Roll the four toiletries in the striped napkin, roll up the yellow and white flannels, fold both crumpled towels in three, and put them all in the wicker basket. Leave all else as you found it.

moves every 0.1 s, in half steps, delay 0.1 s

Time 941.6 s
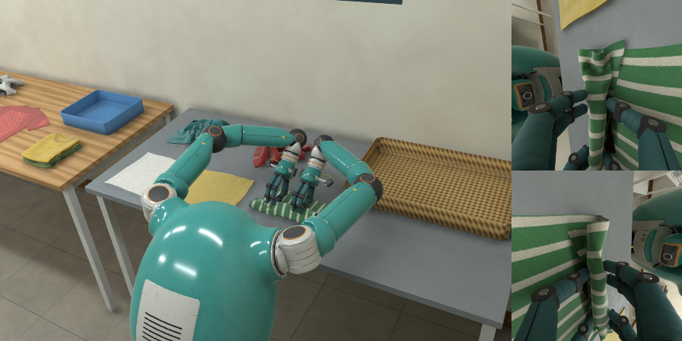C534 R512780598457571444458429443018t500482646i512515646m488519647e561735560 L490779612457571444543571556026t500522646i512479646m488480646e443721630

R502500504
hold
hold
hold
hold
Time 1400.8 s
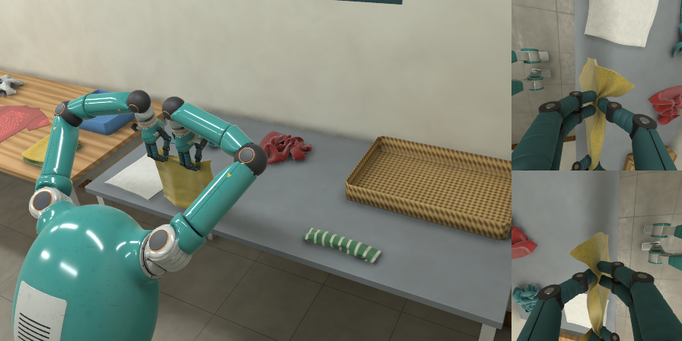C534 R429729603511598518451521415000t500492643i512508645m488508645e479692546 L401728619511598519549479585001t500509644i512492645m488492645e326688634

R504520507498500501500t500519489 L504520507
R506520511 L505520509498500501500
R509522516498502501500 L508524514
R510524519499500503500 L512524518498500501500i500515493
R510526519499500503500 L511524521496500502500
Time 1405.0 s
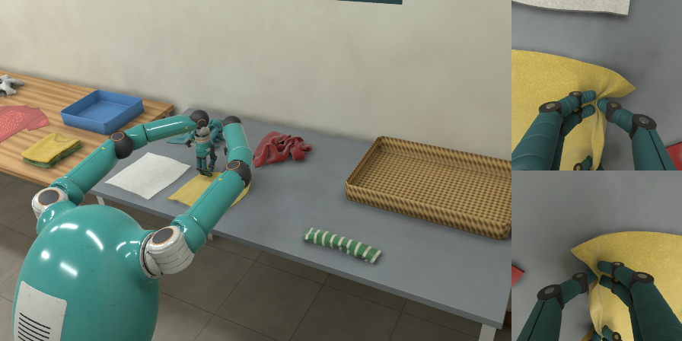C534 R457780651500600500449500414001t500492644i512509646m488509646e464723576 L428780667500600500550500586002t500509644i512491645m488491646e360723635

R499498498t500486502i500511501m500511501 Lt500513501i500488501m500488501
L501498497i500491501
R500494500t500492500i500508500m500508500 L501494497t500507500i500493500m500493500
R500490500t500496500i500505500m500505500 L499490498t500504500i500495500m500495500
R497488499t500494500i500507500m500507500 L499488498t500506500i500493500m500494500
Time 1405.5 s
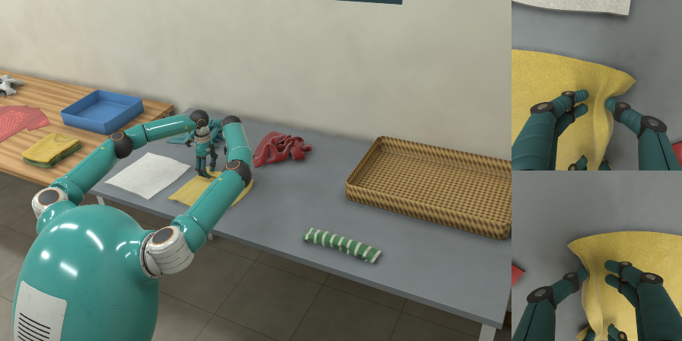C534 R457780651500600500449500414027t500477645i512521646m488521647e464723576 L428779667500600500550500586027t500523645i512479647m488479647e360722636

R497486499i500505500m500505500 L499486498
R499484498t500495500i500506500m500506500 L499484498t500506500i500494500m500494500
R499482498 L499482498m500496500
R498480496t500498500 L499480498t500502500
R498476496i500501500m500501500 L498476496m500499500
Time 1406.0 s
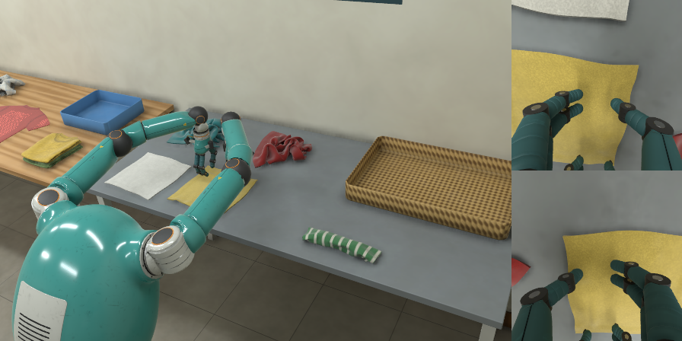C534 R457775650500600500449500414041t500471645i512529647m488529647e464721576 L428775666500600500550500586041t500530645i512471647m488471647e359719635

R498476496 L498476496
R498480496 L498480496
R499488498 L499488498
hold
R500500500
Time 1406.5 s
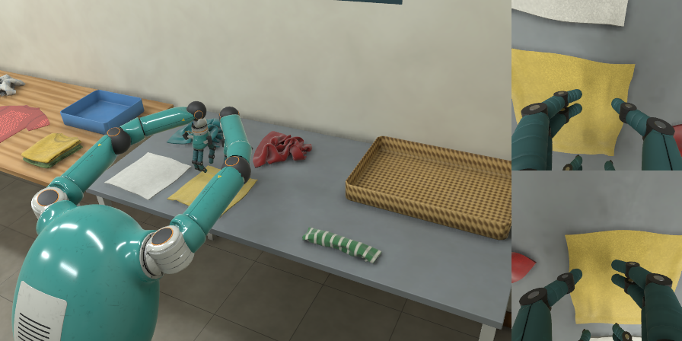C534 R456770650500600500449500414042t500470645i512529647m488529647e464719575 L427770665500600500550500586042t500530645i512471647m488471647e359717635

hold
hold
R512508501 L497508511
R523516501500502500500 L494516526500502500500
R536528503500504500500e505510497 L491526541500504500500
R541532505500504500500e502512499 L488532550500506500500
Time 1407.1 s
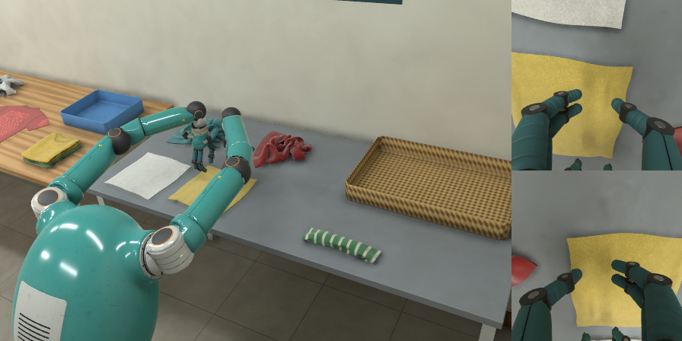C534 R460773650500600500448499414042t500470645i512529647m488529647e465720575 L426772669500600500551500586042t500530645i512471647m488471647e360720635

R534530504 L490530540
R520526503502502499500 L495526523
R510524501 L498524513
R505520502 L501522506
R503518501 L501518502
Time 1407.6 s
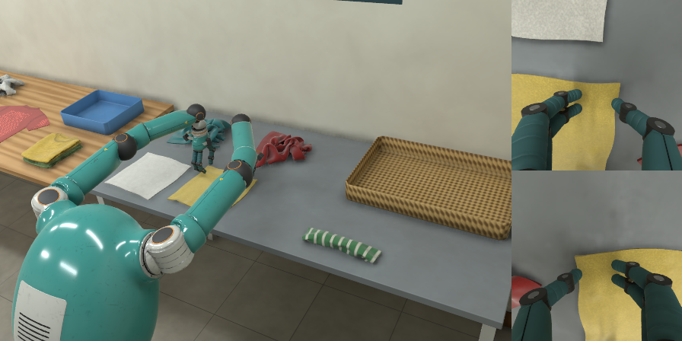C534 R466780650500600500447500415042t500470645i512529647m488529647e466724575 L425780677500600500553500585042t500530645i512471647m488471647e364724633

R500512500 L501512502
R500506500
L500502500
hold
hold
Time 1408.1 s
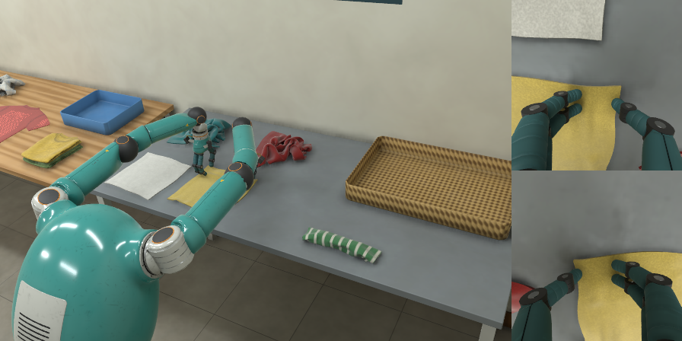C534 R466783650500600500447500415042t500470645i512529647m488529647e466725575 L425782677500600500553500585042t500530645i512471647m488471647e364725633

hold
R500502500 L500502500
R500506500 L500504500
R500508500 L500508500
R500506500 L500508500
R500508500 L500508500
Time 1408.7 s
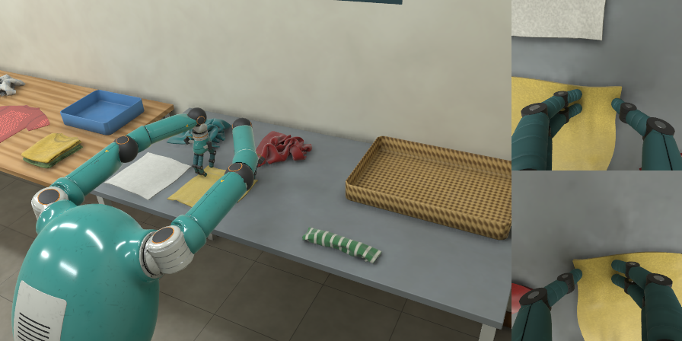C534 R466783650500600500447500415042t500470645i512529646m488529647e466725575 L425783677500600500553500585042t500530645i512471646m488471647e364725633

hold
hold
R501508502
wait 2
Rt500503500i500498500m500498500 L501508502t500497500i500502500m500502500
Rt500509498i500494499m500493499 Lt500491498i500506499m500507499
Rt500515496i500489498m500489498 Lt500485496i500511498m500511498
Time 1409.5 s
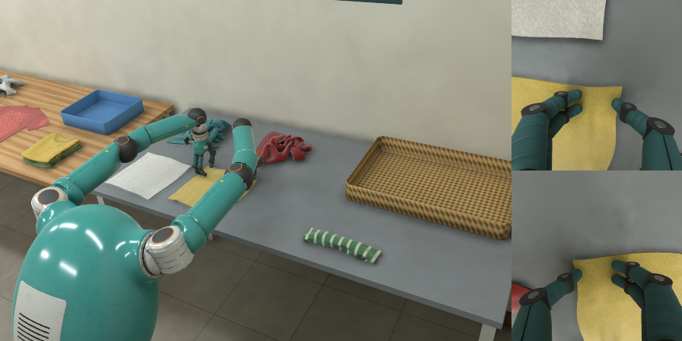C534 R466783650500600500447500415040t500471645i512528646m488528646e466725575 L425783677500600500553500585040t500529645i512472646m488472646e364726633

R501508502t500514496i500489498m500488498 Lt500486496i500511497m500511497
Rt500511497i500490498m500490498 L501508502t500489497i500510498m500510498
Rt500504500i500495500 Lt500496500i500505500m500505500
R503506501t500499502i500498501m500498501 Lt500501502i500501501m500502501
R503508501 L500506500t500503503i500499502m500500502
